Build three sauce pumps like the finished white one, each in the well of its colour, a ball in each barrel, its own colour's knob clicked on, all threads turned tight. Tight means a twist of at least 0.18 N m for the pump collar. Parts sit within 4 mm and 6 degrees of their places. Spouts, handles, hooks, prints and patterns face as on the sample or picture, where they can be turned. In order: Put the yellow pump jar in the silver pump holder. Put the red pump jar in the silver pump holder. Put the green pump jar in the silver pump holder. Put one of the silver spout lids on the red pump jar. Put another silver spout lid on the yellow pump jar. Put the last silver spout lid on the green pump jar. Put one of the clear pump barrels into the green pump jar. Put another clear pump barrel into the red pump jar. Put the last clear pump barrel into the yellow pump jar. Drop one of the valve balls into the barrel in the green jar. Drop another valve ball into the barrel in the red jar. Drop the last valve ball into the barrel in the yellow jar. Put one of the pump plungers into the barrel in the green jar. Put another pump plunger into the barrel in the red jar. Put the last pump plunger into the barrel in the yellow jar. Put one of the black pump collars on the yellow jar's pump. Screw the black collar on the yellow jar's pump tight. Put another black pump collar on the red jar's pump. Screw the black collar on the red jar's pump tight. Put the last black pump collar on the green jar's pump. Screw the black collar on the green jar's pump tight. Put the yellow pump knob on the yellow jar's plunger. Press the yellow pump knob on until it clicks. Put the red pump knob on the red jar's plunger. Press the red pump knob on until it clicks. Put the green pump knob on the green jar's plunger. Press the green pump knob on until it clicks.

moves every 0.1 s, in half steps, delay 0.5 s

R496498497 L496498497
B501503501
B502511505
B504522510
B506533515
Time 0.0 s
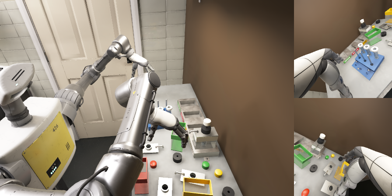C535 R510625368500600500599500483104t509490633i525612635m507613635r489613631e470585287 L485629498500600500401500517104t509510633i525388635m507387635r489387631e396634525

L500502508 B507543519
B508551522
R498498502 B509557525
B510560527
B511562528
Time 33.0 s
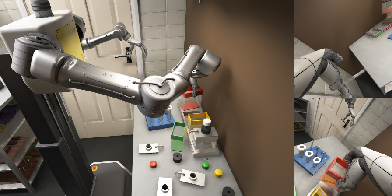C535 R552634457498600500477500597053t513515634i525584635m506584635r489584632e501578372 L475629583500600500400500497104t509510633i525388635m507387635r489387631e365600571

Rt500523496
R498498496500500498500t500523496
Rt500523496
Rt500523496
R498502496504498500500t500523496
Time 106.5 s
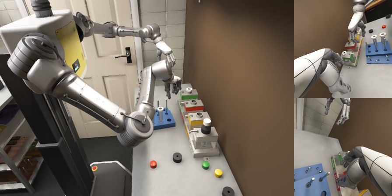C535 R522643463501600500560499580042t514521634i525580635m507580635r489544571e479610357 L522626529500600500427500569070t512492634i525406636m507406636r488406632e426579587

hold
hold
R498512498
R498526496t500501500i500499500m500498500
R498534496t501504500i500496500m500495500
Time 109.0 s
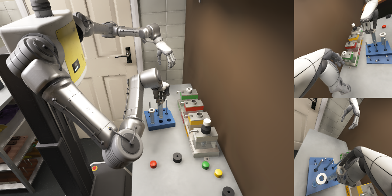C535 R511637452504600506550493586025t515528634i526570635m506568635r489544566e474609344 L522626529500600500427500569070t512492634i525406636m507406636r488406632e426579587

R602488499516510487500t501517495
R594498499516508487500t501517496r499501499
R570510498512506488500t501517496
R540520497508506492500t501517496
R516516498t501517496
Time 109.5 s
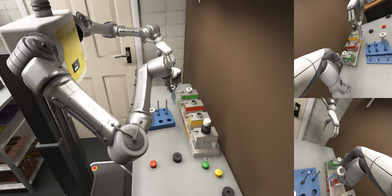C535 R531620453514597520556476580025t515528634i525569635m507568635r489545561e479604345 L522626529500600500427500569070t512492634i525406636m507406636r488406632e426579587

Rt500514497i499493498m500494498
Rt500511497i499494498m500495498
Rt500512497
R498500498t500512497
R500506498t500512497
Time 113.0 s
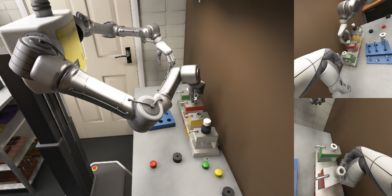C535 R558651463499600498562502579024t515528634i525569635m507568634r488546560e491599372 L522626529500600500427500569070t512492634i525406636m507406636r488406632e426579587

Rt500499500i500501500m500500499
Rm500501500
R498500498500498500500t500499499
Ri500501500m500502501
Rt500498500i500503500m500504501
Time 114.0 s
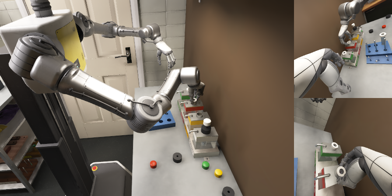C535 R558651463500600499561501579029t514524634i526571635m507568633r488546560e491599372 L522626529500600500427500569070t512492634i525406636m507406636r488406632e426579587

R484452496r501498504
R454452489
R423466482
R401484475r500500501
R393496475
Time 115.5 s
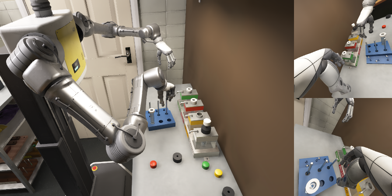C535 R511646453501600500562499579042t514521634i526580635m507580635r490543572e472613349 L522626529500600500427500569070t512492634i525406636m507406636r488406632e426579587

Re502498500
hold
R498502498
R496514498
R496528498t500501500i500499500m500498500
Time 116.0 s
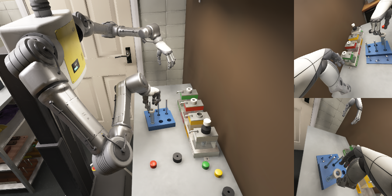C535 R497648450500600500562500579042t514521634i526580635m507580635r490543572e464618346 L522626529500600500427500569070t512492634i525406636m507406636r488406632e426579587

R498534498t501504500i500496500m500495500
R498528498m500495500
R498516498t501504500i500496500m500495500
Rt500503500i500496500m500495500
Rt500503500i500496500m500495500
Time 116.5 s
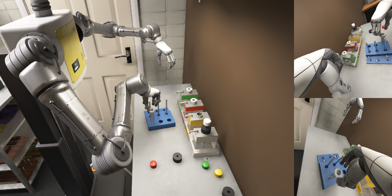C535 R497651450500600500562500579042t514522634i526580635m507580635r490543572e463619345 L522626529500600500427500569070t512492634i525406636m507406636r488406632e426579587

Rt500503500i500496500m500495500
Rt500499500i500496500m500500499
Ri500496500m500500499
Ri500496500
Rt501506499i499500500m500497500r500500499
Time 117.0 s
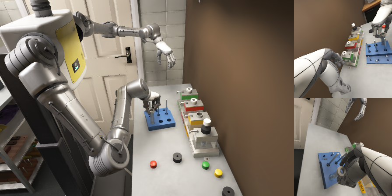C535 R497655450500600500562500579030t515526634i526573635m507572636r490543572e461620345 L522626529500600500427500569070t512492634i525406636m507406636r488406632e426579587

Rt501511498i499499499m500495499r500500497
Rt501510498m500496499
Rt501509499i500497499m500495499r500500497
Rt500509498i500495499m500494498r500500497
Rt501511498m500493498r500500497
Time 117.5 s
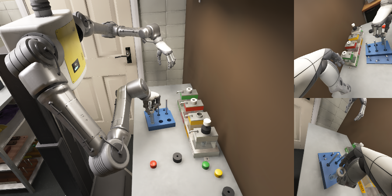C535 R497655450500600500562500579029t514525634i526569635m507571635r490543571e461620345 L522626529500600500427500569070t512492634i525406636m507406636r488406632e426579587

Rt500511498r500500497
Rt501512498i499495499r500500497
R498492498t501512497m500492497r500501497
R498466498t501512497r500501497
R502436496502502498500t501511497
R516416489506502496500t501512497r499501498
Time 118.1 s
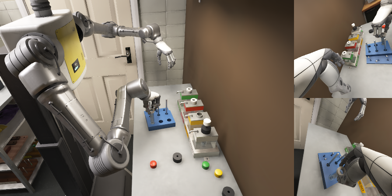C535 R497655450500600500562500579026t515528634i526570635m507571635r490543566e461620345 L522626529500600500427500569070t512492634i525406636m507406636r488406632e426579587

R533412481508500492500t501512497m499492497
R555418470512500490500t501514497i499494499m499491497r500502499e533452463
R571428462514500490500t501516496i499493498m499490496e525450453
R583440455514500490500t501517496
R590450453514500488500t501517496
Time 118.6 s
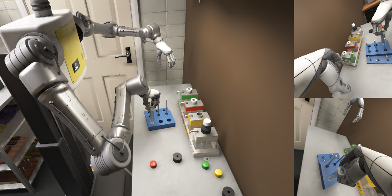C535 R497647450501600501562499578026t515528634i525570635m507570635r490544562e465617345 L522626529500600500427500569070t512492634i525406636m507406636r488406632e426579587

R591458453514500488500t501517496
R591460453514500488500t501517495
R594464451514500488500t501517495
R594470451514500486500t501517495
R594480451514502486500t501516496
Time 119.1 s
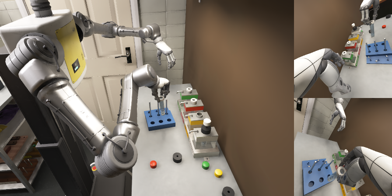C535 R515628442509599512561485578025t515528634i525569635m506570635r489546560e470606334 L522626529500600500427500569070t512492634i525406636m507406636r488406632e426579587

R585492455512502488500t501516496
R561510468510500492500t500516496
R531524481506500494500t500516496
R508520490t500516496
R500506496t500517496
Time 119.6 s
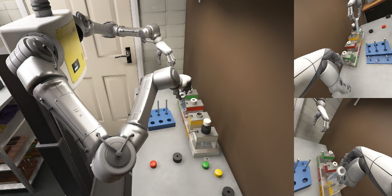C535 R540620431519595524559470575025t515528634i525569635m506570635r489547560e471597325 L522626529500600500427500569070t512492634i525406636m507406636r488406632e426579587

Rt500517496
Rt500517496
R498500500t500517496
R498508502t500517496
R498514502t500517495
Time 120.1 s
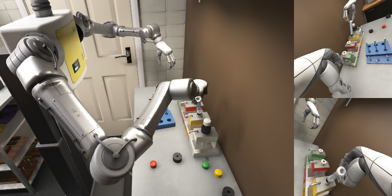C535 R552623425523593530557462573025t515528634i525569635m506570635r489547560e470596324 L522626529500600500427500569070t512492634i525406636m507406636r488406632e426579587

R498514502t500517495
R498510500500500502500t500517495
R500506502t500516496
R502502504496500504500t500516496
R508498512490500508500t500516496
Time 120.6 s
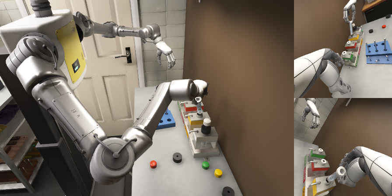C535 R552624426523593529557462573025t515528634i525569635m506570635r489547560e470597325 L522626529500600500427500569070t512492634i525406636m507406636r488406632e426579587

R511496516484500511500t500516496
R511496516482500513500t500516496
R511496516482500513500t499516496
R511498516484500513500t499516496
R510500514486500512500t499516496
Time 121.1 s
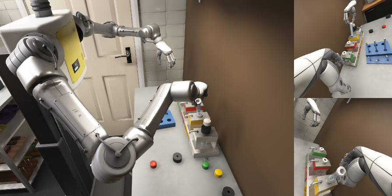C535 R553626427520594526559467574025t515528634i525569635m506570635r489547560e473596327 L522626529500600500427500569070t512492634i525406636m507406636r488406632e426579587

R504500508t499516496
R500498502496500502500t499516496
Rt499517496
Rt499517496
R500500500498500502500t499517496
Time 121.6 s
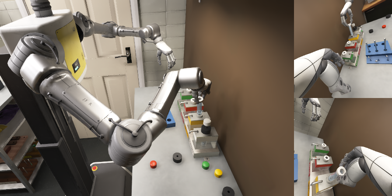C535 R556627431509599512561485578025t515528634i525569635m506570635r489547560e484589335 L522626529500600500427500569070t512492634i525406636m507406636r488406632e426579587

R508508510490500508500t499517495m500490496
R515522520484500513500t499517495
R513544518486500512500t499517495
R506566510492500506500t499516496
R498580500t499516496
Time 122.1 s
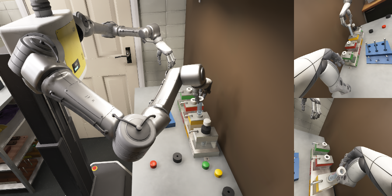C535 R556627432507599509561488578025t515528634i525569635m506570635r489547560e485588336 L522626529500600500427500569070t512492634i525406636m507406636r488406632e426579587

R496580496t499516496
R496566496t499516496
R496548498t499516496
R498524500t499516496
Rt499516496
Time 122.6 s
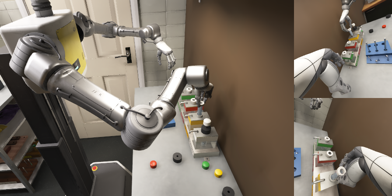C535 R559640435499600500562501579025t515528634i525569635m507570635r489547560e489589345 L522626530500600500427500569070t512492634i525406636m507406636r488406632e426579587

Rt499516496
Rt499516496
Rt498516496
Rt498516496i499495498
Rt499508498i500497499m500495498
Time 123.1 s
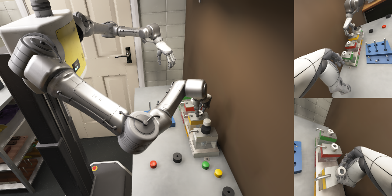C535 R559651435500600500562500579025t515528634i525569635m507570635r489547560e486595347 L522626529500600500427500569070t512492634i525406636m507406636r488406632e426579587

R498498498t500499500i500500501m500500501
Ri500501500m500501500
hold
Rt500500499i500501500m500501500
Rt500499500i500502500m500502500
Rt499495500i500506500m500506500r500499501
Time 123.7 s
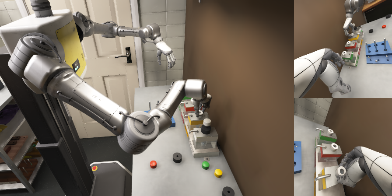C535 R559651435500600500562500579026t515527634i526569635m507570635r489547560e486595347 L522626529500600500427500569070t512492634i525406636m507406636r488406632e426579587

Rt499494500i500508500m500508499r500498505
Rt499497500m500506500r500499506
Rr500499506
Rr500499506 Lt500501500i500499500
Lt499505500i500494501m500497500r500508499
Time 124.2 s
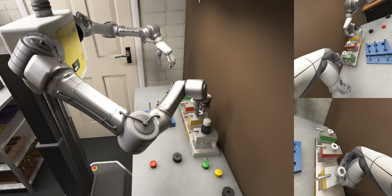C535 R559651435500600500562500579031t514525634i526572635m507573636r489546560e486595347 L522626529500600500427500569070t512492634i525406636m507406636r488406632e426579587

Rr500499503 Lt498511500i501487500m500490500r499535486
Lt498515499i501485499m500485500r500546464
Lt498513499i500489499m500485500r501539450
Li500494499r502517460
hold
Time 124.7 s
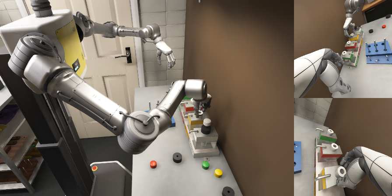C535 R559651435500600500562500579042t514521634i526579635m507580636r489544569e486595347 L522626529500600500427500569070t512492634i525406636m507406636r488406632e426579587

Lr501501492
Lr500499495
R496484496 L496502494r500499496
R494460492e510474488 L494508486t500498500
R487442472 L491518478t501494501i500504501m500504500
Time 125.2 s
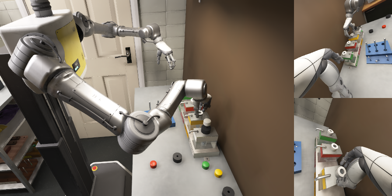C535 R559651435500600500562500579042t514521634i526579635m507580636r489543571e486595347 L522626529500600500427500569104t509510633i526388635m507388636r489458578e426579587

R476440443500502500500 L487524472t501491501i500507501m500507500
R467448417 L485530466500502500500t502490500i500510500m500510499
R461454405500502502500 L485532464t502489500i500510500m500510500
R457464399500504502500 L485534462500504500500t502490500i500509499m500510500
R457468399 L485534462t502490500i500509500m500511500
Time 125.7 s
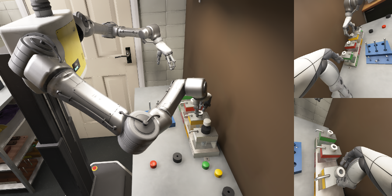C535 R558646434500600500562500579042t514521634i526579635m507580636r489543571e487591344 L522627528500600500427500569104t509509633i526388635m507388636r489457572e426581587

R457472399500504502500 L485534464t502490500i500510500m500511500
R457474397 L485536464500502498500t502489500i500511500m500511500
R455476397500504500500 L485536464t502489500i500511500m500511500
R455478397 L485536464502502500500t501491500i500511500m500511500
R457478397500504502500 L485536464502502500500t501492500i500511500m500511500
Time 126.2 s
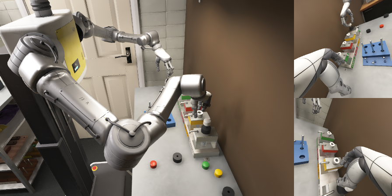C535 R550634412500600500564500577042t514521634i526579635m507580636r489543571e476584322 L518636519500600500429500570074t511493634i525404635m507403635r489457572e426589583

R457480397 L485534464500502500500t501492500i500511500m500511500
R457482397500504502500 L485536464t501492500i500505500m500505500
R457484399 L485536464500502500500t500498500i500505500m500505500
R461492411500504500500 L485536464500504500500t500498500
R468500429 L485534466
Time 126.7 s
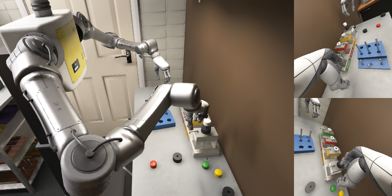C535 R539628386501600500566499575042t514521634i526579635m507580636r489543571e459573302 L515646510500600500430500571040t514477634i525421636m506421635r489457572e426598578

R479506455 L485536466500502498500t501491498i500505498m500504498r500499498
R493502482 L485536468500502498500t500498500i500501500m501500500r500499500
R498500498 L485538466t500496499i500502499m500502499r500500499
R498498502 L487536466500502500500t500491498i499504499m500505499r500500498
L487532468t500502501i500498501m500499501r500501501
